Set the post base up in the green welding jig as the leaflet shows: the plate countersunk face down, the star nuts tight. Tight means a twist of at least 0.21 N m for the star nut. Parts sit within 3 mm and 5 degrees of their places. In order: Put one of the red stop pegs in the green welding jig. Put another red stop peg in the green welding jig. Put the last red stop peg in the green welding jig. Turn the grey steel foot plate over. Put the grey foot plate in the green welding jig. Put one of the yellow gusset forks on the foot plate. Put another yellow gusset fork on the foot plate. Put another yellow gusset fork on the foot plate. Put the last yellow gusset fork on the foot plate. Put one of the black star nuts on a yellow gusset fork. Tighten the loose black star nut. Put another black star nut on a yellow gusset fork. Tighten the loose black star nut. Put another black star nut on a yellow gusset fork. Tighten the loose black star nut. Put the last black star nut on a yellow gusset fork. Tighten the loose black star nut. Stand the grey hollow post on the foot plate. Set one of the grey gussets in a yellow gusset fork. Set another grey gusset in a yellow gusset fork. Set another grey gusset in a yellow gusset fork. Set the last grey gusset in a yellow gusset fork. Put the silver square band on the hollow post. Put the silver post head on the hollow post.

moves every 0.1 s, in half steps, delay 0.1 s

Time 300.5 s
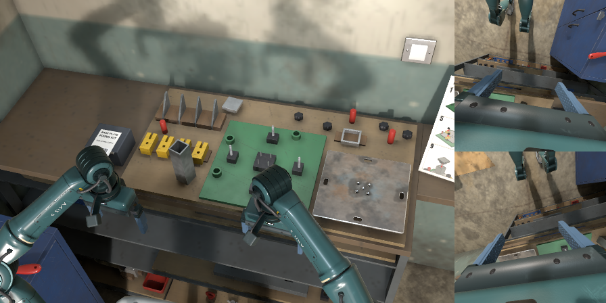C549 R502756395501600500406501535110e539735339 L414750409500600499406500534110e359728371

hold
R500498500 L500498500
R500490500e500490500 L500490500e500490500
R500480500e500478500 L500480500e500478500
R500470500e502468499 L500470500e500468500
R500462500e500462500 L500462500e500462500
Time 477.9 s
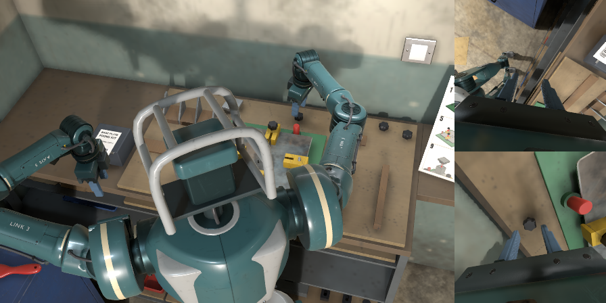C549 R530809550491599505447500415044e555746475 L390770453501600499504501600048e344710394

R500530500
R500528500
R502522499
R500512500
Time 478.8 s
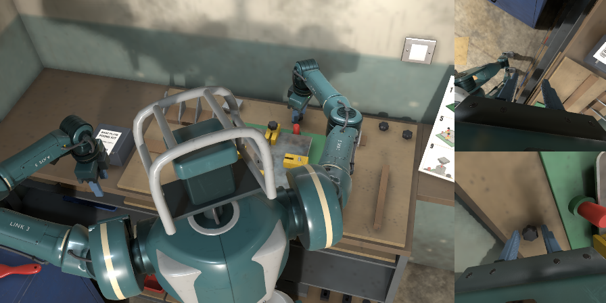C549 R531818550491599505447500415044e552750475 L390770453501600499504501600048e344710394

R500500500500500500460
R500500500500500500465
hold
hold
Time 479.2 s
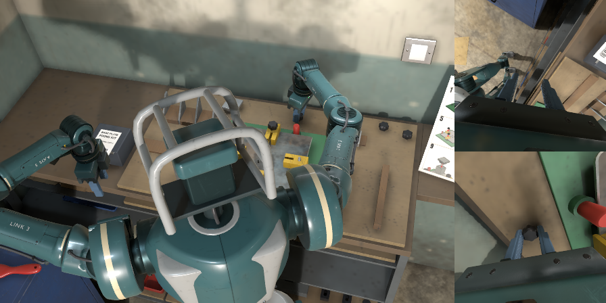C549 R531818550491599505447500415030e553750475 L390770453501600499504501600048e344710394

R500488500500498500500
R500468500502496499500
R492454499502482499500
R479450496503454498500
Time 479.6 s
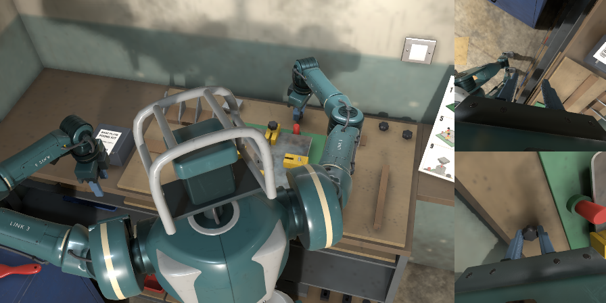C549 R530816550491599505447500415029e554749475 L390770453501600499504501600048e344710394

R467458493505432496500
R465472494506424495500
R465486494506422495500
R465490494508422497500
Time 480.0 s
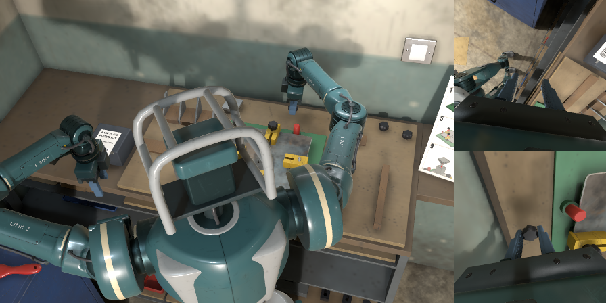C549 R525806549492600505489504401029e554745475 L390770453501600499504501600048e344710394

R465492494509422496500
R465494494509422496500
R465496494506422495500
R465496494506422495500
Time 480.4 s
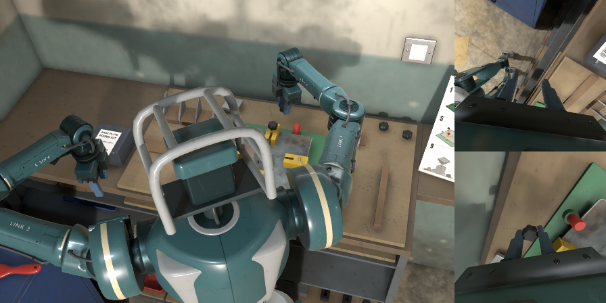C549 R517804548492599506546509411029e553744476 L390770453501600499504501600048e344710394

R464494495506422495500
R462494493508422494500
R464494492508420494500
R465494494506420495500
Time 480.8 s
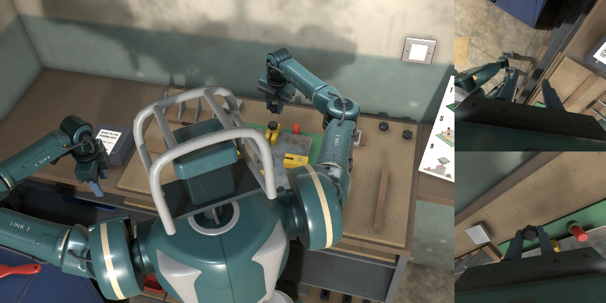C549 R509803546492600506587510452029e550744477 L390770453501600499504501600048e344710394

R465494494506422495500
R465496494506422495500
R467496493506422495500
R468494491506422495500
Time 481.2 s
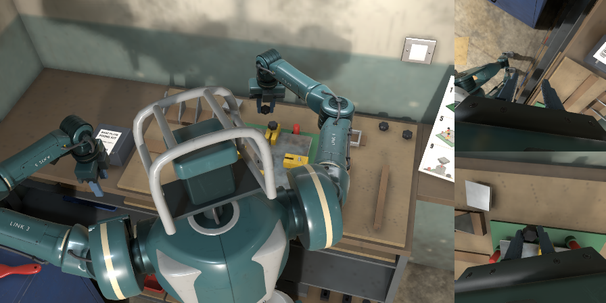C549 R502802545492600506599507510029e547743478 L390770453501600499504501600048e344710394

R469494489506422495500
R469494486506422495500
R472496483506422495500
R476494481506422495500
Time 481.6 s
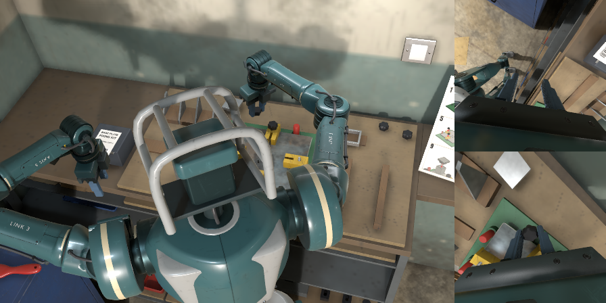C549 R495801542492600506578502563029e544742479 L390770453501600499504501600048e344710394

R476494478506420495500
R477494477506422495500
R481494474506422495500
R484494472506422495500
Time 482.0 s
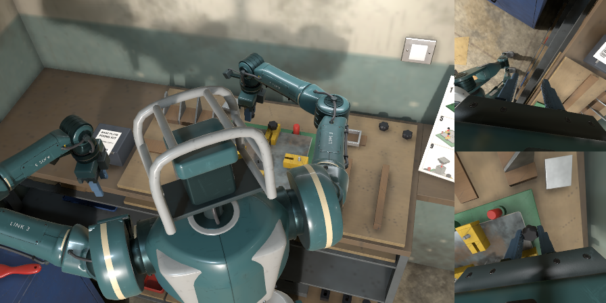C549 R490800538492599507529496596029e545742479 L390770453501600499504501600048e344710394

R484496469506422495500
R484496469506422495500e512488499
R483494468505420494500
R483494468505422494500
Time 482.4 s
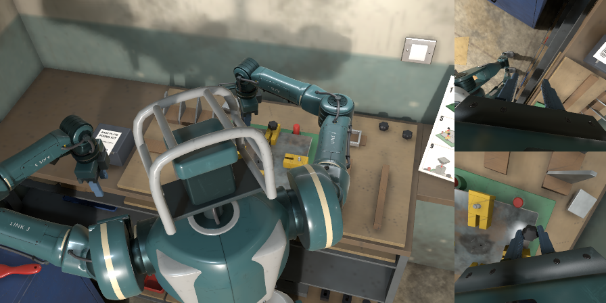C549 R487799532492599507478491597029e547740478 L390770453501600499504501600048e344710394

R483494468506422495500
R484496469506422495500
R483496468507422492500
R483496468507422492500
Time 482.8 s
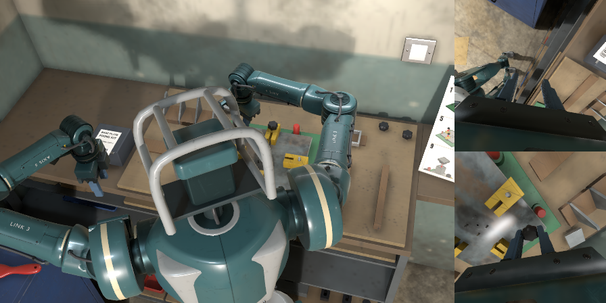C549 R483798525492599507423489563029e549739478 L390770453501600499504501600048e344710394

R483494468505422494500
R486494468505422494500
R484494469505422494500
R484494469505420494500
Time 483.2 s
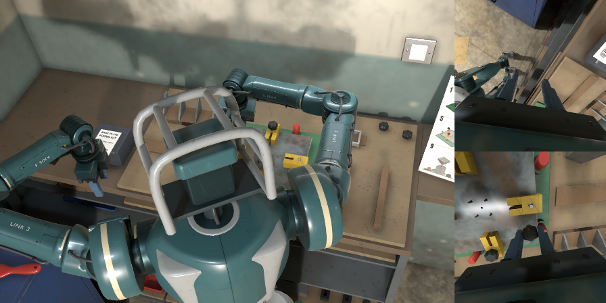C549 R479797519493599508402492516029e549738478 L390770453501600499504501600048e344710394

R484496469505422494500
R484496469505424494500
R487496472505434496500
R489496478503450498500
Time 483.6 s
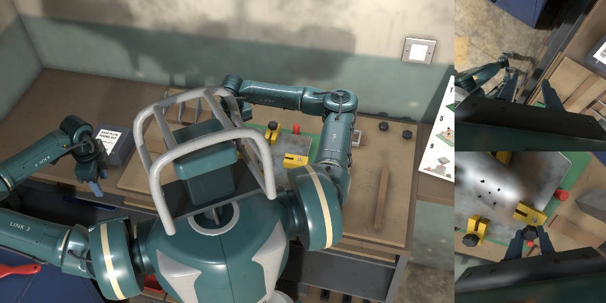C549 R476796511493599508412498453029e549737478 L390770453501600499504501600048e344710394

R493498488503470498500
hold
R500500500500498500500
hold
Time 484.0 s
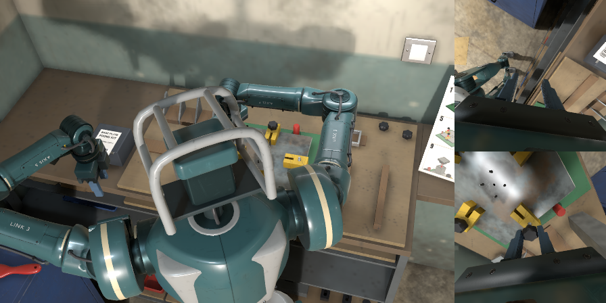C549 R474795508493599508427500432029e549737478 L390770453501600499504501600048e344710394

hold
R500504500
R500508500
R500510500
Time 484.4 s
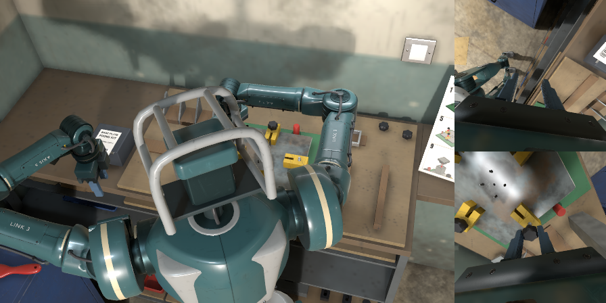C549 R474795508493599508427500432029e549737478 L390770453501600499504501600048e344710394

R500510500
R500512500
R498512501
R498512501
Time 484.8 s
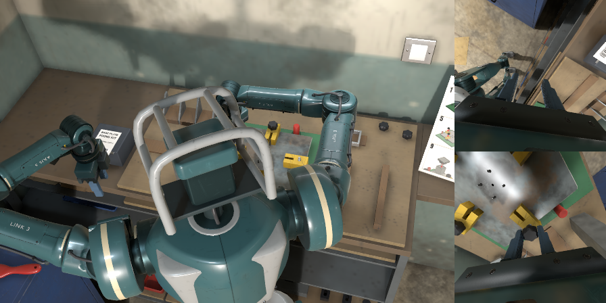C549 R474798508493599508427500432029e549738478 L390770453501600499504501600048e344710394

R500510500
R502510499
R500510500
R500508500
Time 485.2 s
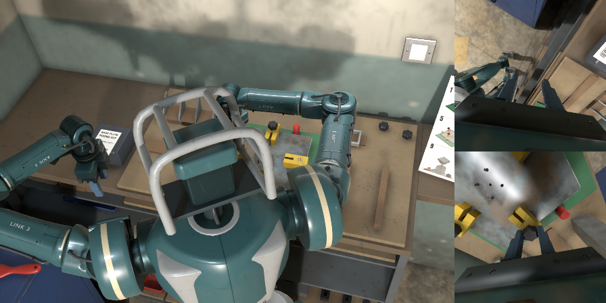C549 R474800508492599508427500432029e549739478 L390770453501600499504501600048e344710394

R500500500
hold
hold
hold
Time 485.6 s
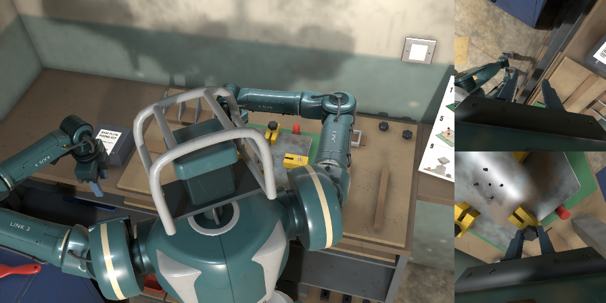C549 R474800508492599508427500432029e549739478 L390770453501600499504501600048e344710394

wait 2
R502500499500544500500
R502500499500588500500
R502500499500606500500
R502500499500608500500
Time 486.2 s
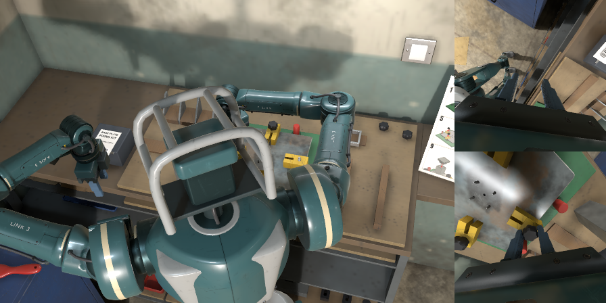C549 R474800508494599510414500450029e548740478 L390770453501600499504501600048e344710394

R502500499500610500500
R502500499500610500500
R502500499500608500500
R502500499500608500500
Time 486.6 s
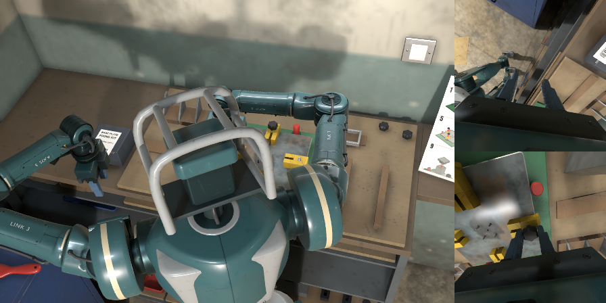C549 R474800508503599511404500527029e544741479 L390770453501600499504501600048e344710394

R502500499500608500500
R502500499501608502500
R502500499501608502500
R500500497501610502500
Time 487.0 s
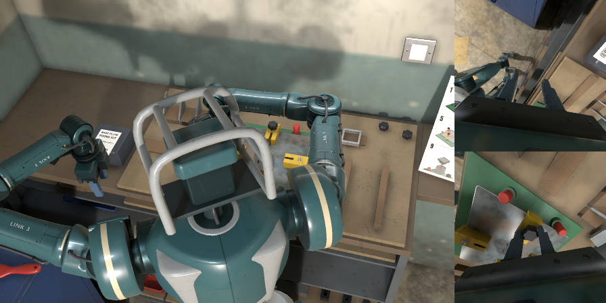C549 R474800508510599506453500588029e539742480 L390770453501600499504501600048e344710394

R500500497501608502500
R499500498501608502500
R499500498501608502500
R500500500501608502500
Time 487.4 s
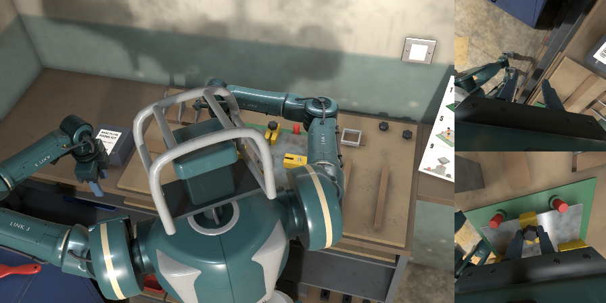C549 R474800508511599497531499595029e538744480 L390770453501600499504501600048e344710394

R500500500500608500500
R500500500502608499500
R500500500502608499500
R500500500502608499500
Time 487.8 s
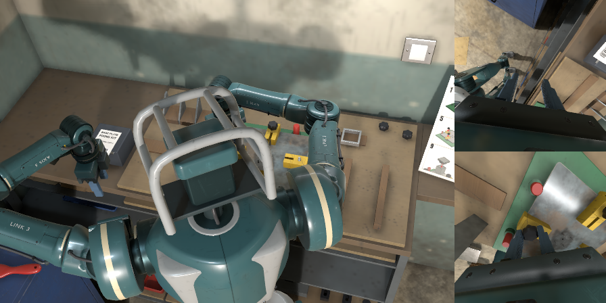C549 R474800508504599490594499534029e539747479 L390770453501600499504501600048e344710394

R500502500502610499500
R500502500502608499500
R500502500500608500500
R500502500500608500500
